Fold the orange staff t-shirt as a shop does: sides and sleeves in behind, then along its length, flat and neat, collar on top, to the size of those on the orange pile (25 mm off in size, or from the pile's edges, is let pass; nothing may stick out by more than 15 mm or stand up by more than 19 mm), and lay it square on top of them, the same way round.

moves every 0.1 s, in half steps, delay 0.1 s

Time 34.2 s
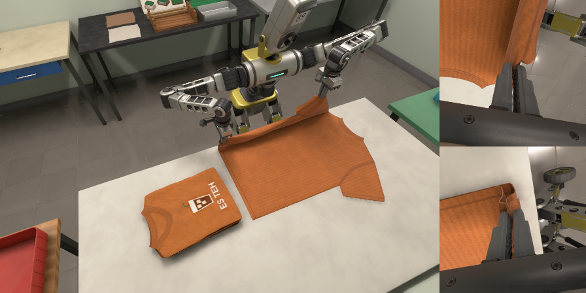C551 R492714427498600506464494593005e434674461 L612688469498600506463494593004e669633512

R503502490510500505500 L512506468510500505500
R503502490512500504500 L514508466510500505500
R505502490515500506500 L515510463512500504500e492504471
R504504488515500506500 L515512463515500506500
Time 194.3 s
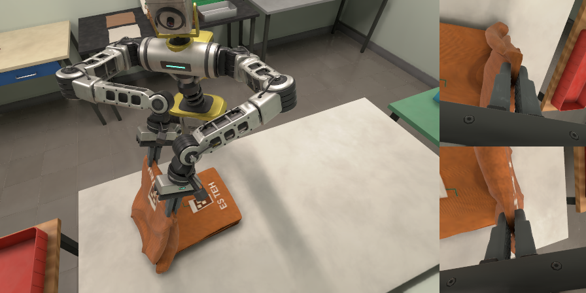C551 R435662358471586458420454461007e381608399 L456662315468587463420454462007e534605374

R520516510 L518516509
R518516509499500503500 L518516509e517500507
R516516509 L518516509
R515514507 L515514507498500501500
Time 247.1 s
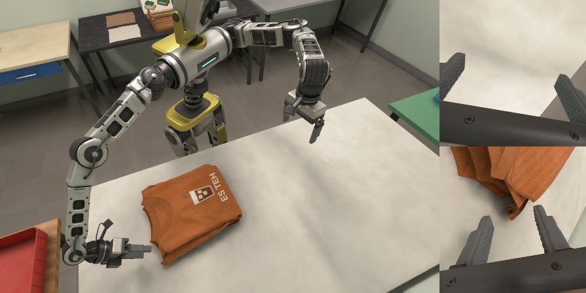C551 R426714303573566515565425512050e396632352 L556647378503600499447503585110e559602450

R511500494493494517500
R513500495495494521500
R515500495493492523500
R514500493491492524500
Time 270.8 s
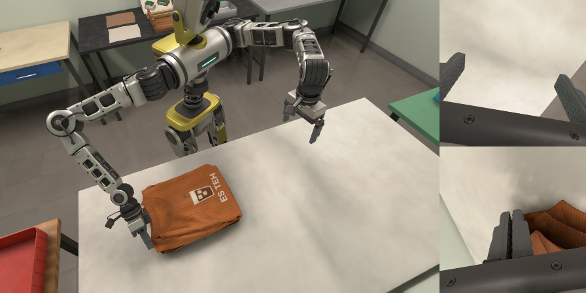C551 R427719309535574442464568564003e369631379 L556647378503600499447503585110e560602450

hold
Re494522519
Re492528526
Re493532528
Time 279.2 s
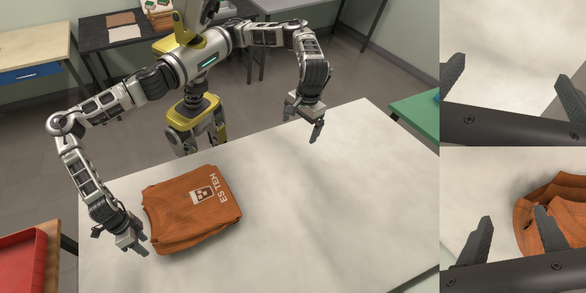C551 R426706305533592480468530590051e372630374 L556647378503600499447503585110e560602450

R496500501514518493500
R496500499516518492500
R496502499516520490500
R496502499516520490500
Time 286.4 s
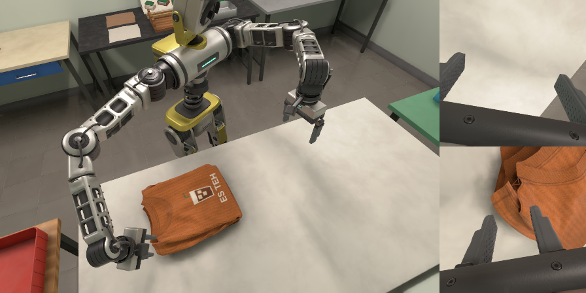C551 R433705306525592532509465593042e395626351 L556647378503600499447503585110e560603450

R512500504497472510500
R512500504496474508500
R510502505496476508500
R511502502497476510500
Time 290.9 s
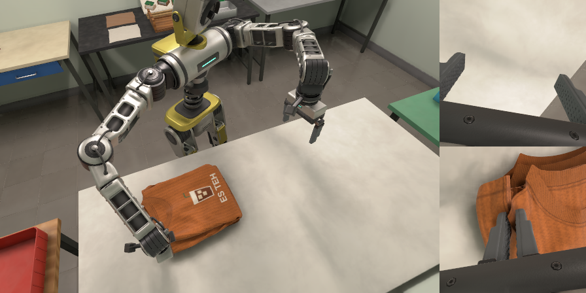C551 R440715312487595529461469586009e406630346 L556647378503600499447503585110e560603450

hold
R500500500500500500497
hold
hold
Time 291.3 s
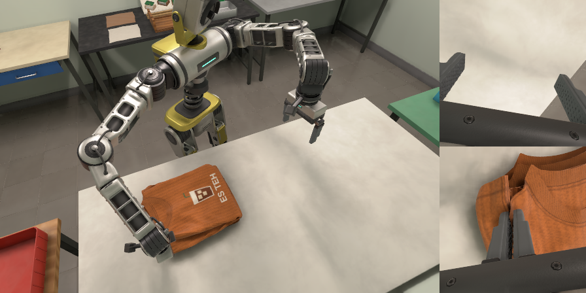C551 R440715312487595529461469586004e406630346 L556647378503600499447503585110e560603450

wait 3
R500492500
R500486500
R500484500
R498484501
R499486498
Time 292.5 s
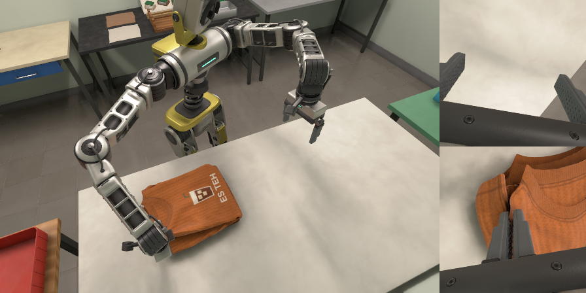C551 R440710312487595529461468586004e404628347 L556647378503600499447503585110e560603450

R502502493508500504500
R501502491506500504500
R503502490506498504500
R503502490508498504500
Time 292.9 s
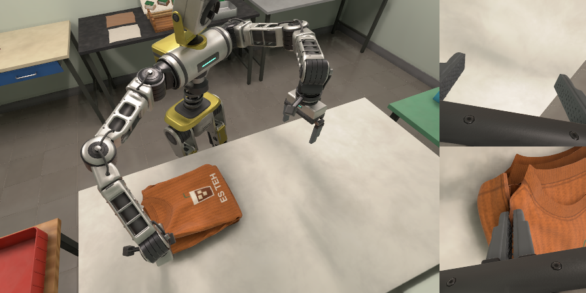C551 R440710310484593534462462584004e411630344 L556647378503600499447503585110e560603450

R503502490507500502500
R502502493507500502500
R502502495508500504500
R502504495506500504500
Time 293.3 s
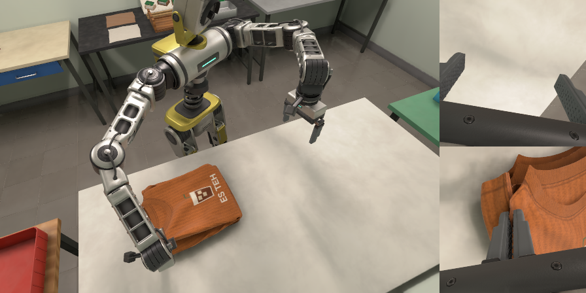C551 R441711308482590539462457582004e416632343 L556647378503600499447503585110e560603450

R502506495505500502500
R501506497505500502500
R501508497505500502500
R501508497508500504500
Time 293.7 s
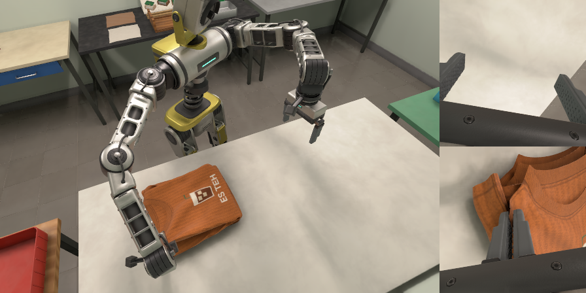C551 R441712308481588543463453580004e420634342 L556647378503600499447503585110e560603450

R499508498
R501508497505500502500
R499508498505500502500
R499508498505500502500
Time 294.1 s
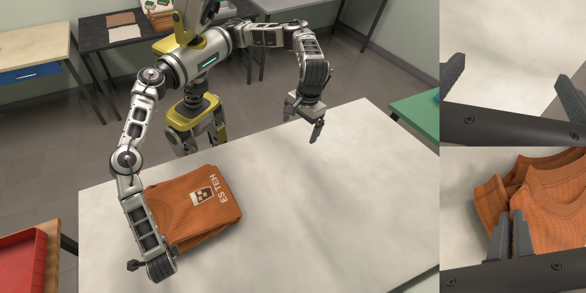C551 R441713307479586547464449578004e426637342 L556647378503600499447503585110e560603450

R499508498
R502508499503498501500
R500506500503498503500
R500504500503500501500
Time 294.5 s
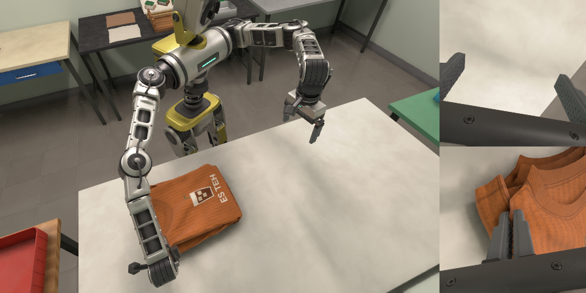C551 R441715307478584549465446577004e431640342 L556647378503600499447503585110e560603450

hold
hold
hold
hold
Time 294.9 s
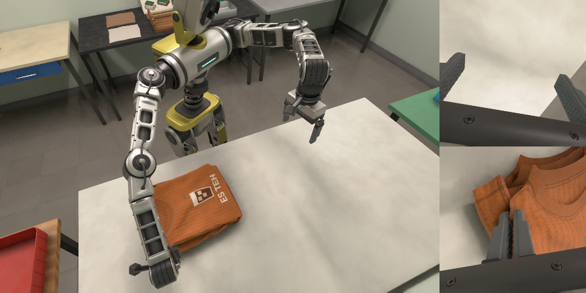C551 R441716307477584550465445576004e433641342 L556647378503600499447503585110e560603450

hold
R500500500497500499500
R499500503493500498500
R499500504490500497500
R498500505490500495500
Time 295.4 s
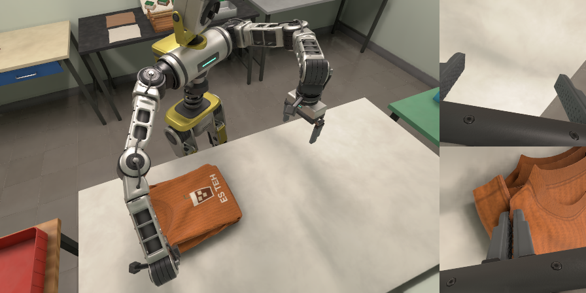C551 R441716307478586547464448578004e429639342 L556647378503600499447503585110e560603450

R498500505489500493500
R500500506489500493500
R500500506487500494500e461478503
R498500507487500494500
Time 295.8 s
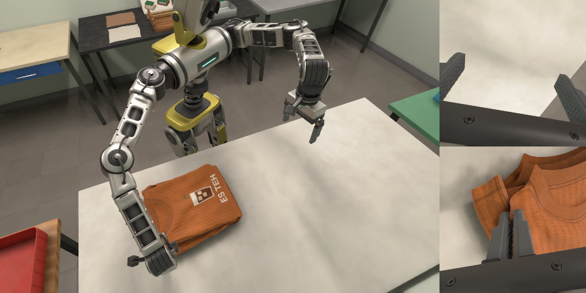C551 R441716309482591538462458582004e417634343 L556647378503600499447503585110e560603450

R498500505487500494500
R498500505487500494500
R499500504487500494500
R499500504490500495500
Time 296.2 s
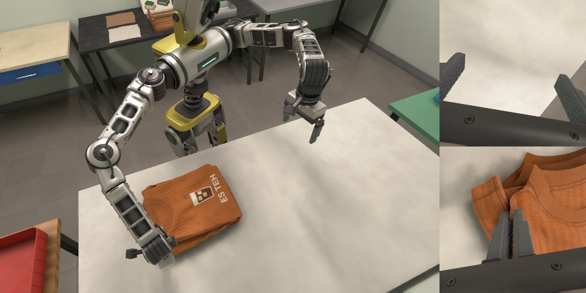C551 R441716310487595529460468586004e409631345 L556647378503600499447503585110e560603450

R499500504492500496500
R499498504492500496500
hold
hold
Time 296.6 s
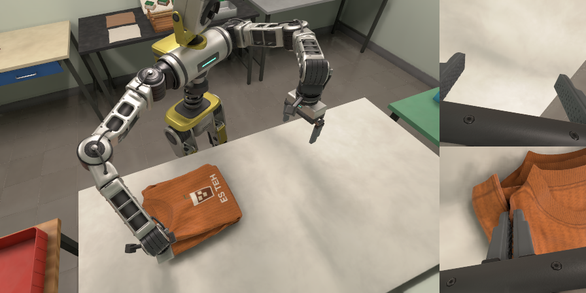C551 R440715311489596524460474588004e405629346 L556647378503600499447503585110e560603450

hold
R500500500500500500522
R500498500
hold
R500498500
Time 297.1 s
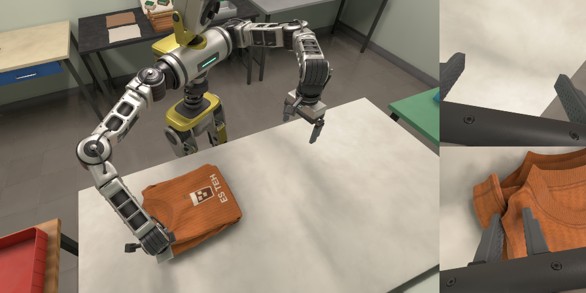C551 R440715311489596524460474588026e405629346 L556647378503600499447503585110e560603450

R499492498497500499500
R499486498
R499482498495500498500
R499480498492500496500
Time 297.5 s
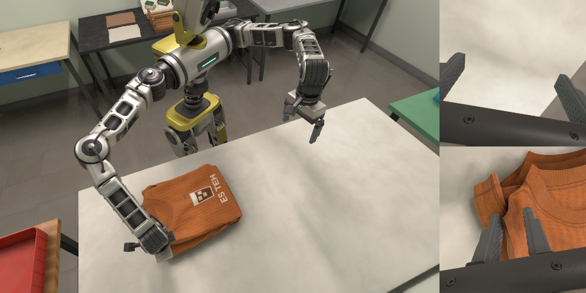C551 R440714310490597523459475588026e404629347 L556647378503600499447503585110e560603450

R499478498494500496500
R499474498494500496500
R497472499494500496500
R494472502495502493500
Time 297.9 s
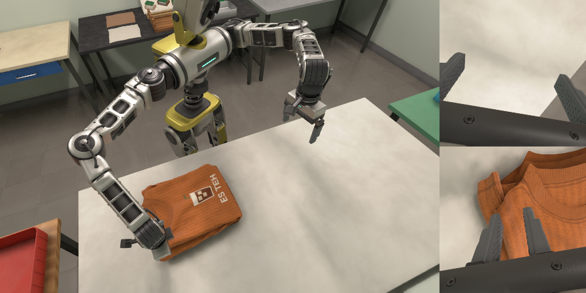C551 R440709310493598518459481589026e399627349 L556647378503600499447503585110e560603450

R495472504495502493500
R494470506494500494500
R492470507494500494500
R488470508494500494500
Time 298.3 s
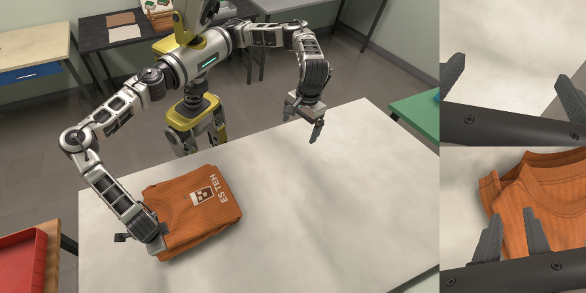C551 R439701311498599513458487590026e391624354 L556647378503600499447503585110e560603450

R489472510495500493500
R487474513495500493500
R487474513494500494500
R486476513494500496500
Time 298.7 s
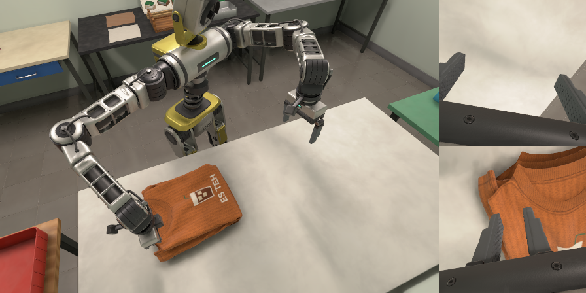C551 R436695313503600509458493591026e384623359 L556647378503600499447503585110e560603450

R487478513496500495500
R487482511496500495500
R489484510497500497500
R491486510499502496500
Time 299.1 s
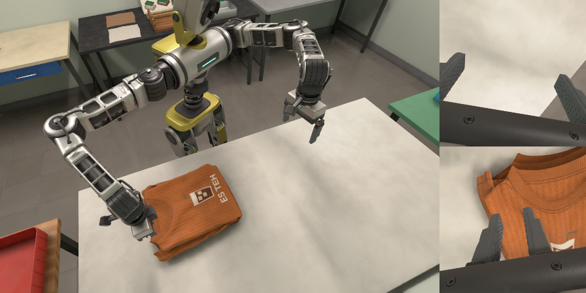C551 R434691316506600505458498591026e380622363 L556647378503600499447503585110e560603450

hold
R498498501
hold
hold
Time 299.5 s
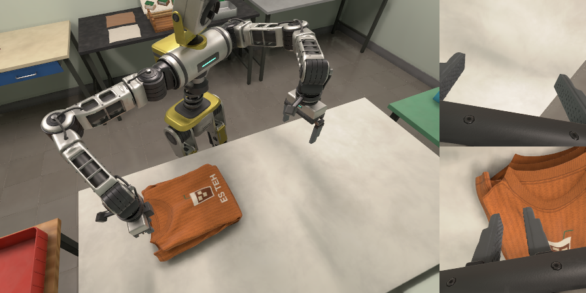C551 R432689317508600504459499591026e378622365 L556647378503600499447503585110e560603450

B499500500
B492500500
B479500500
B465500500
B453500500
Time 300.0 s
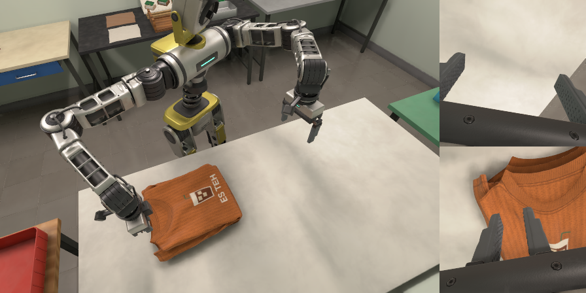C551 R430689319508600505459499591026e375622368 L554647380503600499447502585110e557603453

B445500500
B441500500
B443500500
B448500500
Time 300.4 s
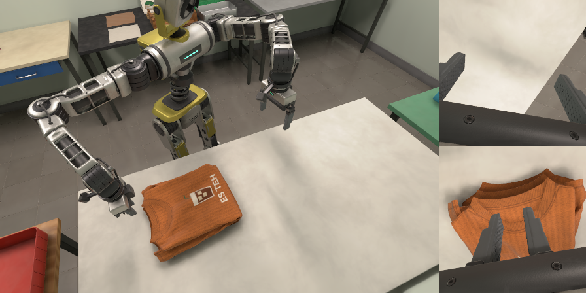C551 R412689334508600505459499591026e358622383 L536647396503600499447503585110e539603467

B457500500
B469500500
B484500500
B496500497
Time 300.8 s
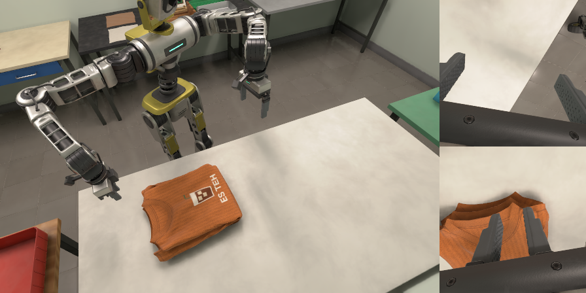C551 R396689348508600504459499591026e342622396 L520646409504600499447503585110e524603481

B500500488
B498500475
R494500502 L496498499 B495500461
L494498500 B494500449
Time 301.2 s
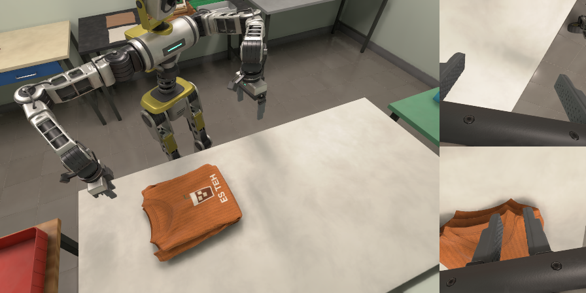C551 R391689349508600504462499592026e339622399 L517647406503600499450503587110e523603478

B493500439
R500500500 B492501432
L498500501 B491501428
B491501426
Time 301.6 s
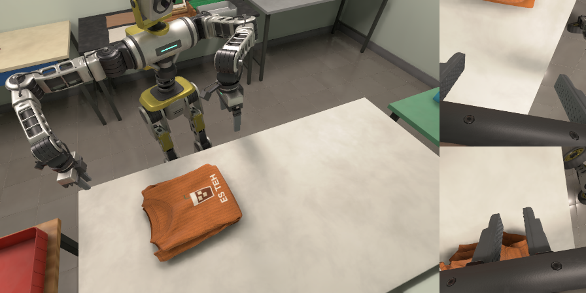C551 R359689362509600503482499598026e316622426 L494647391503600498469503595110e513603458

B491500427
R500500500 L499500498 B492500430
B493500436
B493501444
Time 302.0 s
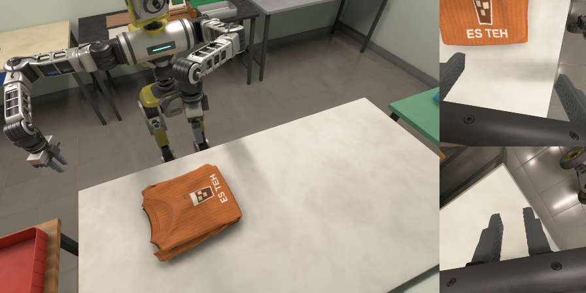C551 R332689380509600501501499600026e304622447 L470647383503600498488503599110e503603446

R502500499 L504500501 B494500455
R502500499 B496500467
B498500481
R503500497 B501500493
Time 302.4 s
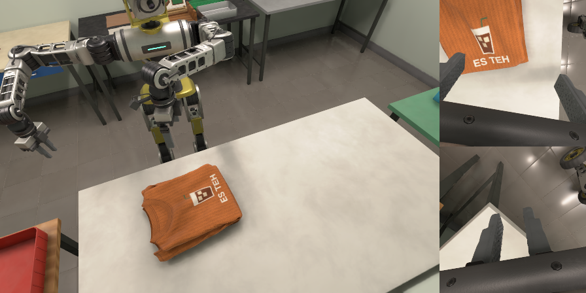C551 R314689396509600499515499599026e296622466 L451646379502600497503503600110e494603437

L504500501 B510500500
B523500502
B537500501
B548500500
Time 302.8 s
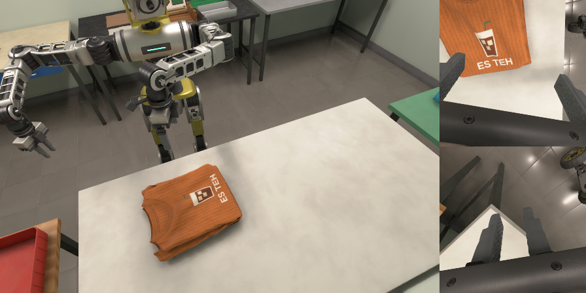C551 R315689393509600499516500599026e297622463 L452646376502600497504503600110e495603432

B556500500
L499502498 B560500501
B560500501
B555500501
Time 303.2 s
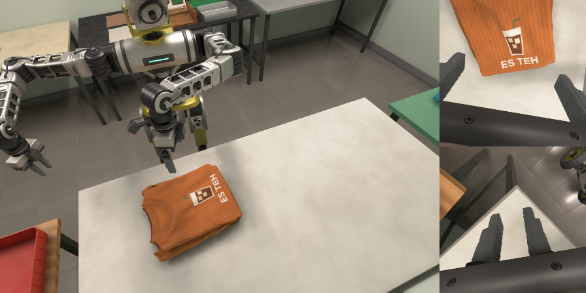C551 R322689367509600499516499599026e305622434 L459647349502600497503503600110e503603404

R500500500 B548500501
B537500501
B524500500
B510500500
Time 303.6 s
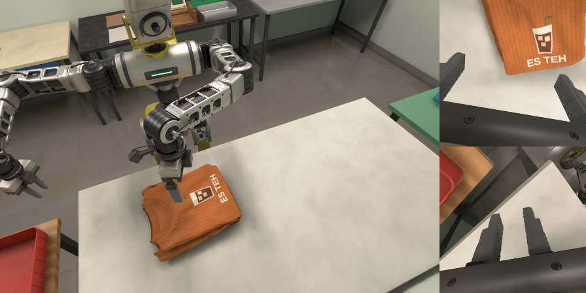C551 R327689349509600500516499599026e309622419 L464647331502600497503502600110e507603389

R498498505498500501500
hold
hold
hold
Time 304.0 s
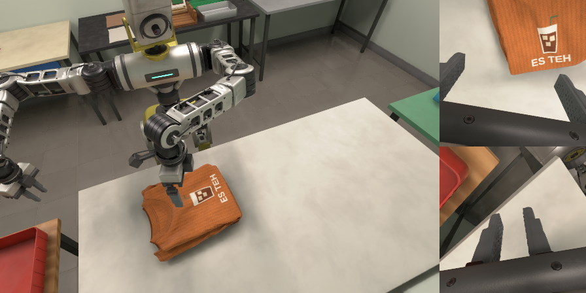C551 R328689347509600499516500599026e310622417 L465646330502600497503503600110e508603387

hold
hold
R509502501503504497534 L504500505
R517506500507506495500 L510500511
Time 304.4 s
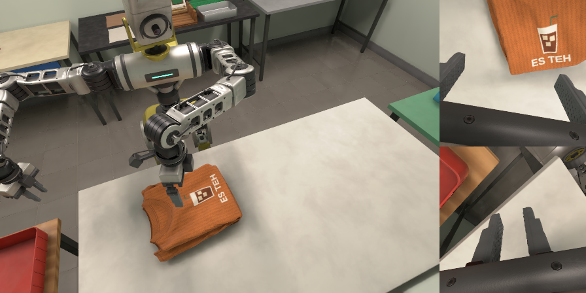C551 R328689347509600499516499599028e310622417 L465647330502600497503503600110e508603387

R522508501509508495500 L513498514502498499500
R524508502510508492500 L514498516
R526508502512510492500 L514498516502498499500
R530508502512510492500 L517498518502496499500
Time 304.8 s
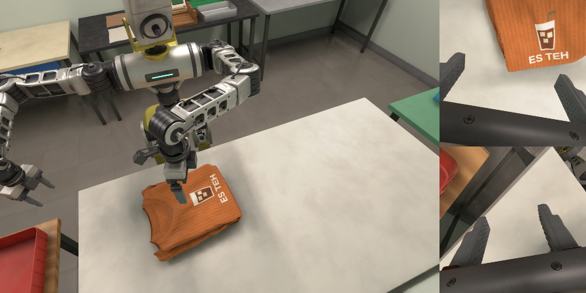C551 R333691347514599506522491597060e310622413 L468646333503600498502502600110e513603388

R532510502514512491500 L517500519
R533510503516512490500 L520500521502498499500
R535510503515512488500 L520498523503498501500
R537512502515514488500 L521498524503496501500
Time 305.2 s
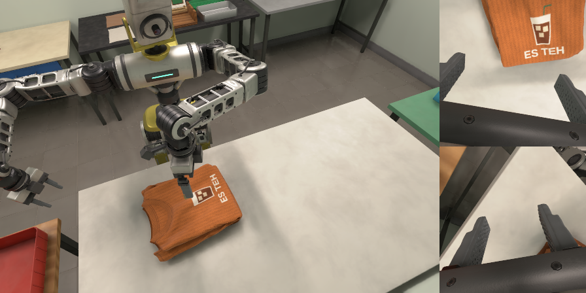C551 R340693348522596515529479593060e312623407 L472646337503600499500501600110e519603391

R539512501515516488500 L523498524502496499500
R541512503517514488500 L523498524504498499500
R543512502517514488500 L522498526504498499500
R542510500517516488500 L522498528502496499500
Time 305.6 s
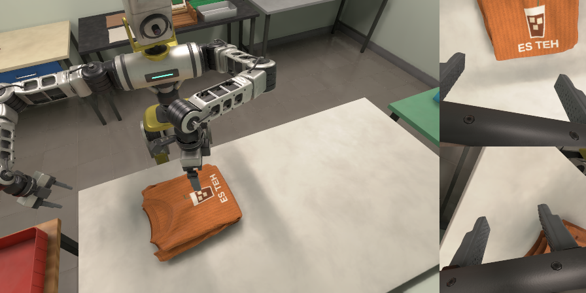C551 R349696348532592523537465586060e314624401 L477646342503600501498499600110e525603394

R543510502517516488500 L524498528502496499500e531492521
R545512501519516487500 L526498527504496499500
R545512501519516487500 L524498528
R542512500516516486500 L524498528503496501500
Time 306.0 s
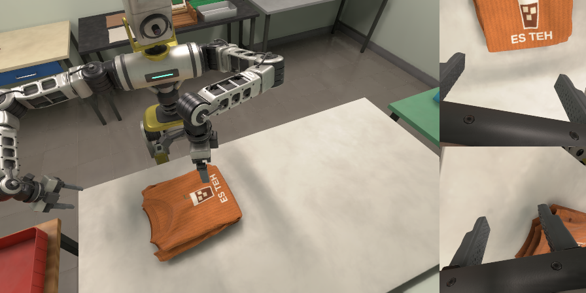C551 R358698348544584531543450575060e316626395 L482645348504600503495497600110e531602398

R542510500516516486500 L524498528503496501500
R542510500517516488500 L524498526504496499500
R542512500517516488500 L524498526
R540512501517516488500 L524498526502498499500
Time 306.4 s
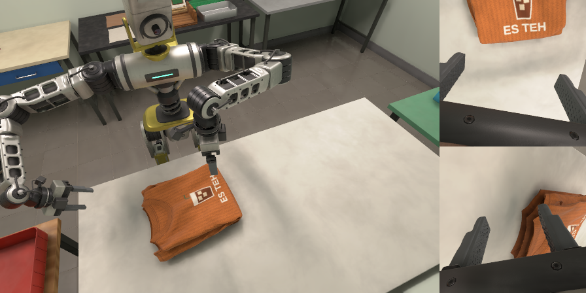C551 R368700348556575535546437562060e319629391 L487645354504600505492495600110e537602402

R540508501517514488500 L522498526502498499500
R538508500515514488500 L521498524504496499500
R535510498515514488500 L520498521
R534508499514512491500e512506481 L520498521503498501500
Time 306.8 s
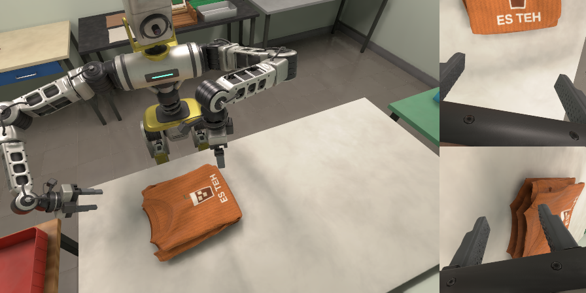C551 R376702348565566537546427550060e321631388 L492645359504600506490494599110e540603405

R532506500514512491500 L518498521503498501500
R531506498512512492500 L517498519502496499500
R527508499510510492500 L514498516
R525506498510508492500 L513498514502498499500e512494515
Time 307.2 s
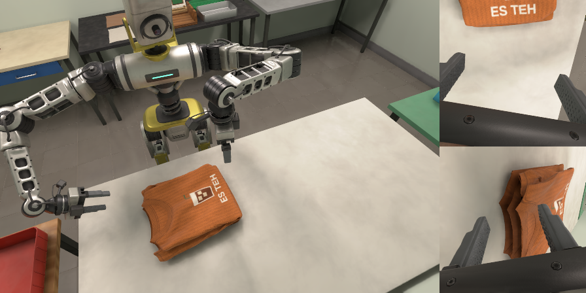C551 R383704348573557537544419538060e323633385 L496644364504600508488493599110e544603409

R523504498510508492500 L513500514e510488516
R519504500508508493500 L511500513e510490516
R511502501 Le505494509
hold
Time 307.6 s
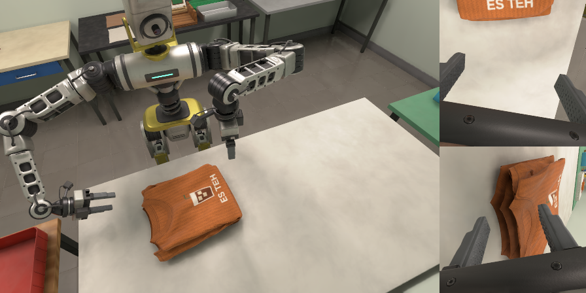C551 R388705348579550536542414529060e325635383 L499644367504600508487492599110e547601412

R500500500 L500500500
hold
R500502500500500500492 L500502500500498500492
L490508501
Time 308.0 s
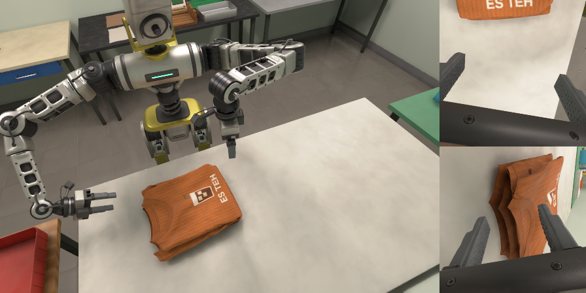C551 R388705348579550536542414529052e325635383 L499644367504600509487492599103e547601412

R503502501 L481516500499498503492
R503504501 L472522499499496503500
R505506502502498499500 L470524500496496501492
R505506502 L468526500496496501500
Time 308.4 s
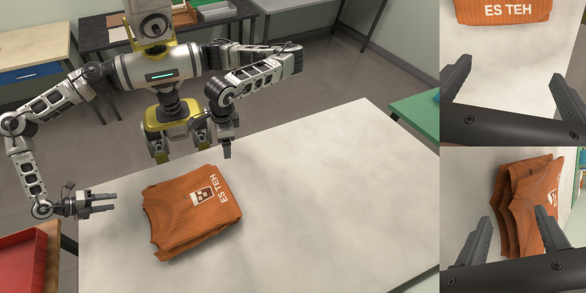C551 R388706348579550536542414529052e325635383 L494648367503600508485493599087e546602411

R505504502503500501497 L466528501497496503492
R503504503501500502497 L462532500495496504500
R505506502500498500500 L458534502495496504492
R505506502502498499500 L458534502497494503500
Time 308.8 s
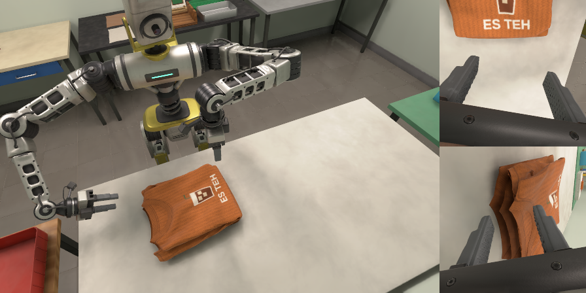C551 R390707349578550538542413528049e326636382 L485655367500600504481496598071e543605407

R505506502 L456536500497494503492
R505506502 L454538501495494504500e483508481
R506508504502498499500 L452540502493494505492
R506508504 L449540501493494505500
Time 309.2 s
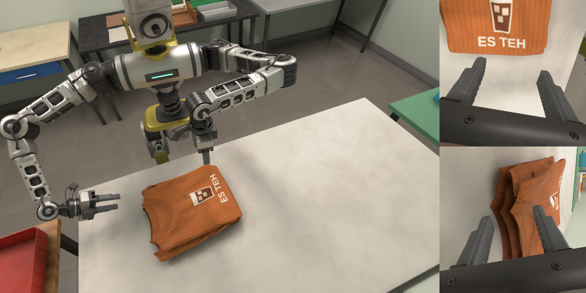C551 R391708349578549538541413528049e327637381 L476662368498600501477498597055e541607404

R505508502 L449542501496494506495
R505508502503500501500 L448542501496494506500
R508508504503498501500 L448542501495494504500
R508508504 L448542501495494504500
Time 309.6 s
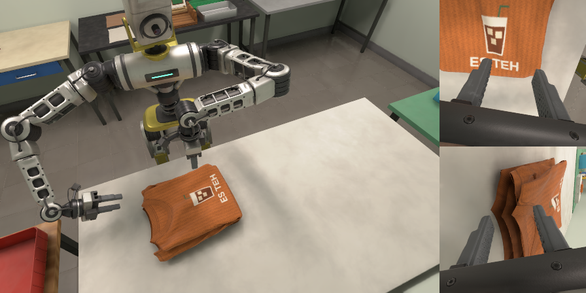C551 R392710350578549540541413526049e328638380 L465672368494600497473501596050e535611398

R506508504502498499500 L449542501493494505500
R506506504 L449542501493494505500e467516478
R508506504 L449542501496494506500e465516478
R507508502503500501500 L449540501496492506500
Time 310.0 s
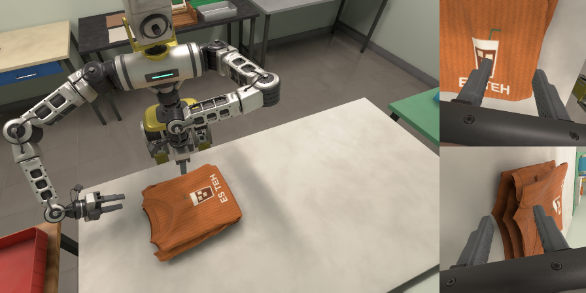C551 R394712351577548542541412526049e329639379 L452682368491599492468504595050e526616391

R505508502503498501500 L451538500495492504500
R506506504 L454538501495494504500
R506506504 L456538500495496504500
R505506502502500499500 L458534500495496504500
